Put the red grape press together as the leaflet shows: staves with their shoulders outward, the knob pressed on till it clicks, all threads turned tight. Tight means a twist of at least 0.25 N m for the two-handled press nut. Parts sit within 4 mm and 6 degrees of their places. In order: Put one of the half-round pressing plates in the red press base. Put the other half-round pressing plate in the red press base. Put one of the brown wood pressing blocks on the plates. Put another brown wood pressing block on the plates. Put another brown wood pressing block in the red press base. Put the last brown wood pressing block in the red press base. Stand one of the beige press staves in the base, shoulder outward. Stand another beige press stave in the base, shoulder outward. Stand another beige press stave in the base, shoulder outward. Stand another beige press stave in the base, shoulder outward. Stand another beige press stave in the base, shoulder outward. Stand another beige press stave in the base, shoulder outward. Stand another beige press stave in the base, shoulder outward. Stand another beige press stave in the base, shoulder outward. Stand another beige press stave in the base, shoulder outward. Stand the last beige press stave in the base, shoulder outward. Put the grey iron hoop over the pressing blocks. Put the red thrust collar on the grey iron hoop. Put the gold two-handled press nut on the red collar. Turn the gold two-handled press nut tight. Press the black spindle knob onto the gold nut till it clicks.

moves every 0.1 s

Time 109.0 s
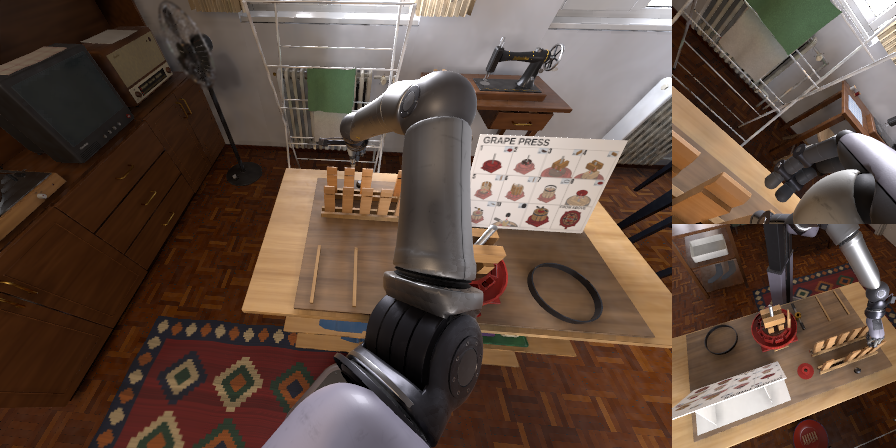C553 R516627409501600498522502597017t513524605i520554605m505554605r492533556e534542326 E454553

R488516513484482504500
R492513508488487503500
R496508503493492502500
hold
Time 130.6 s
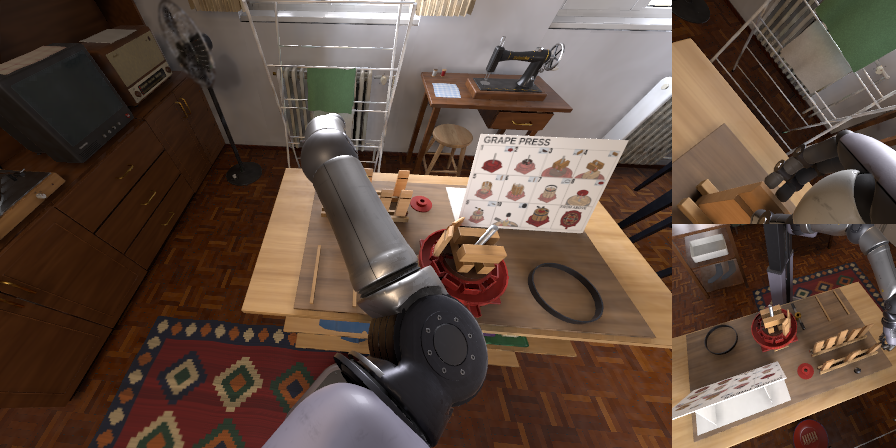C553 R499638414499599484508516598017t513525604i520554606m505555605r492534556e500563328 E454553

R500507499
hold
hold
hold
hold
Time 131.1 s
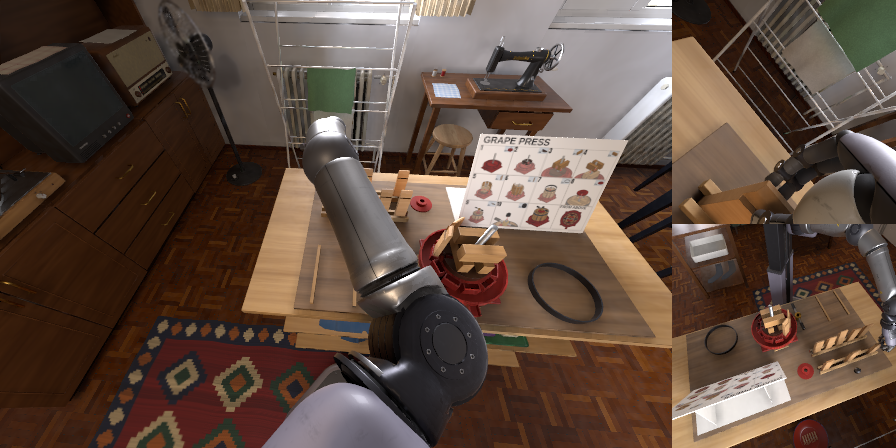C553 R499639414499599484507516598017t513525604i520554606m505555605r492534556e500564329 E454553

hold
R500498498
hold
R500498498
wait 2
R501498498t500503501i500495500m500495500
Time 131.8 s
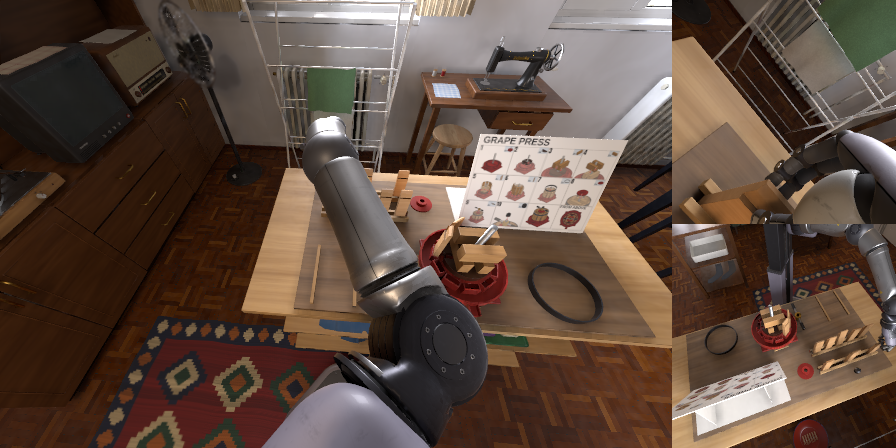C553 R499639414499599484507516598017t513525604i520554606m505555605r492534556e500564329 E454553

R501498497501501500500t500504501i500494500
Rt500505500i500494500m500494500
Rt500506500i500494500m500494500
Rt500506500i500494500m500494500
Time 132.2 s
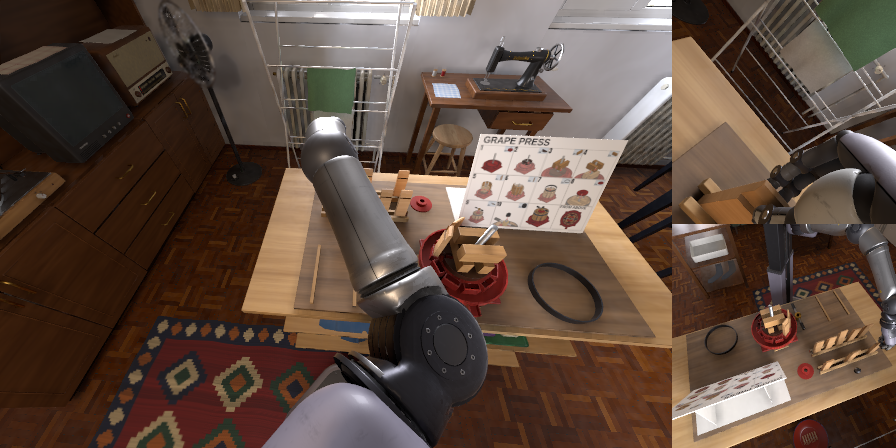C553 R499639414499599485508515599007t513529605i520548606m505548606r492534556e500563329 E454553

Rt500503499i500498499m500499499
Rt500508497i499497498m500498498r500500499
R500499499t501513495i499495497m500496497r500500497
Rt501515494i498493497m500494496
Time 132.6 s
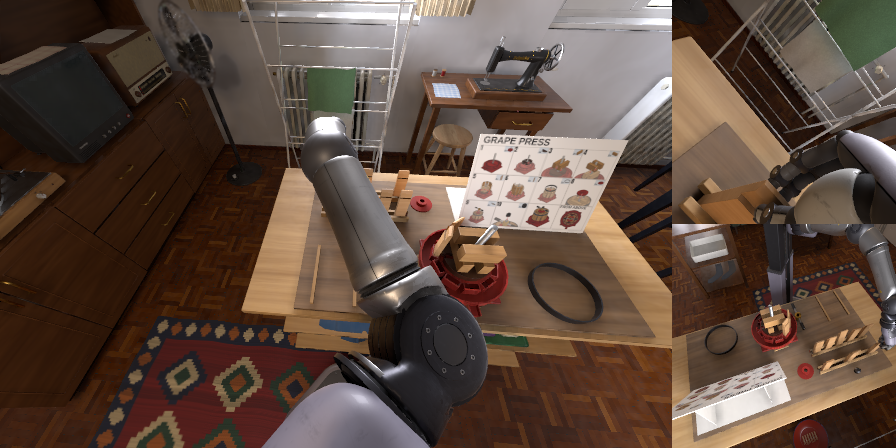C553 R499639414499599485508515599005t513530605i520547605m505548605r492534554e500563328 E454553

Rt501513495m500494497
Rr500498499
hold
Rr500498499
Rr500498500
hold
Rr500499501
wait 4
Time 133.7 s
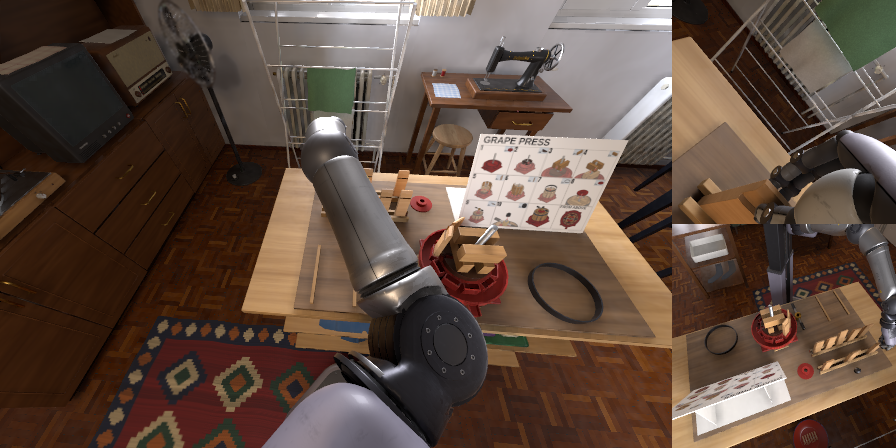C553 R499639414499599485508515599005t513530604i520547605m506548605r492530553e500563328 E454553

R500491498
R500483498
R500472498
R501464497500501500500
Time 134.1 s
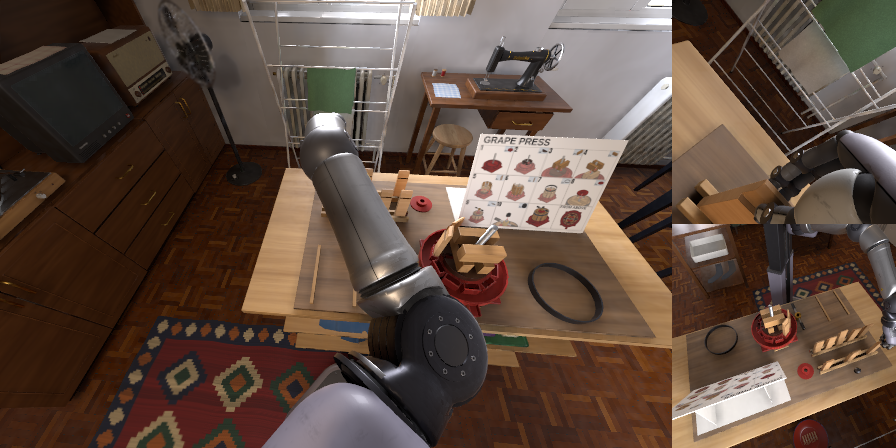C553 R499635414499599485508515599005t513530604i520547605m506548605r492530553e500560328 E454553

R511459492500510500500
R522457485501521501500
R535457478502532501500e481469478
R542459472503539501500
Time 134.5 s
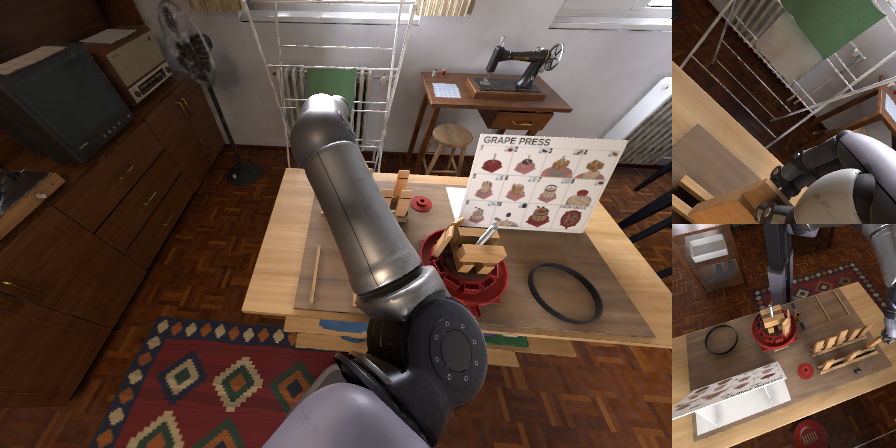C553 R504623411495599486525514596004t513531604i520547605m506548605r492530553e497551323 E454553

R547461470504543501500
R549464471504545500500
R551467472504545500500
R552470473504546499500
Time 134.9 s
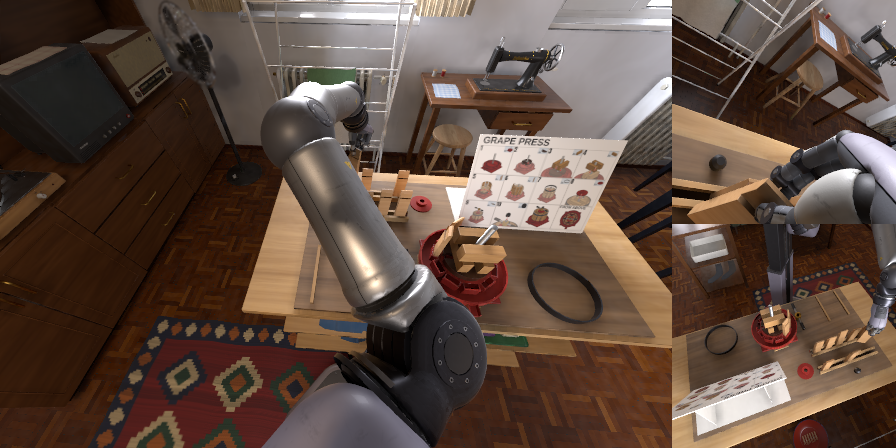C553 R519611402489599494566511574004t513531604i520547605m506548605r492530553e490545317 E454553

R552472475505546498500
R552474476505546496500
R552477477504545495500
R552480477503545495500e503519512
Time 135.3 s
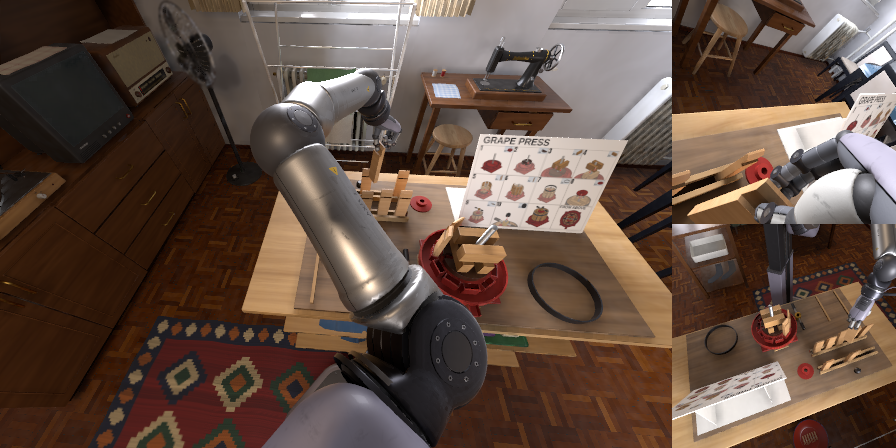C553 R536603395491600504594507533004t513531604i520547605m506548605r492530553e488547316 E454553

R552485477503545495500
R552490475502546495500
R551495475501545495500
R550499473500545496500
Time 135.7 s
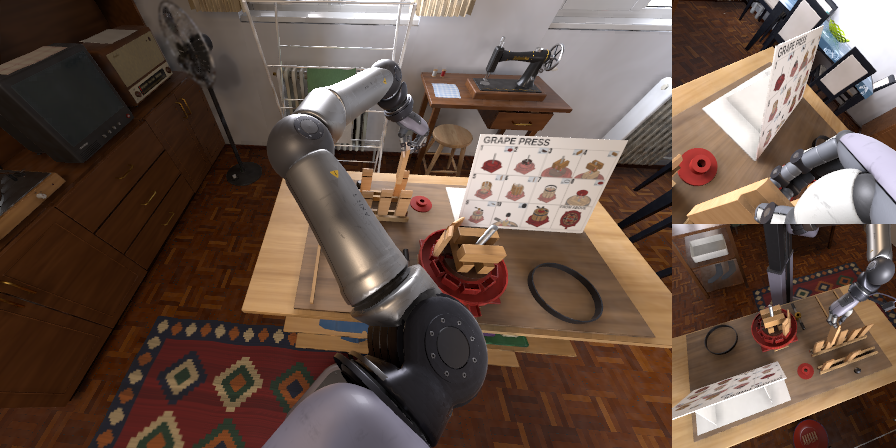C553 R553600388500600509599502484004t513531604i520547605m506548605r492530553e491553321 E454553

R549505474500545497500
R547511473500545497500
R546516473499545498500
R545519473499545498500
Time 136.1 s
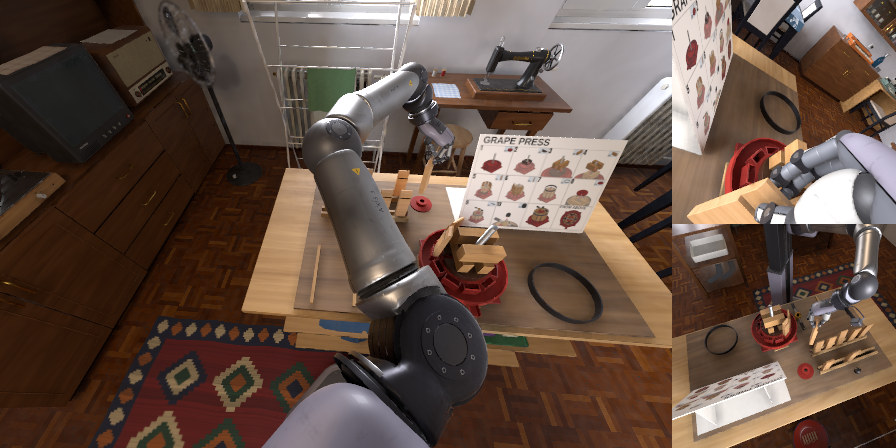C553 R568603380507600507579499438004t513531604i520547605m506548605r492530553e502559329 E454553

R545522473499545499500
R544523472499545499500
R543525471499545500500
R540526470499543500500
